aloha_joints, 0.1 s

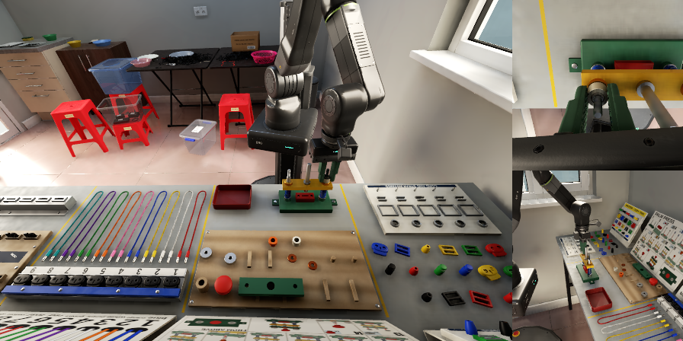R joints -41 34 104 0 42 19, 407 218 872, 0 0 -100, 38 -93 0, 20. Torso joints 435. Base. Camera 929 207 1318, -71 -28 -64, -33 94 -5
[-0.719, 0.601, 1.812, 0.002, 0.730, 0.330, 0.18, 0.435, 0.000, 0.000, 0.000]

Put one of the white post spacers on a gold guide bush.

[-0.720, 0.603, 1.811, 0.002, 0.729, 0.330, 0.32, 0.435, 0.000, 0.000, 0.000]
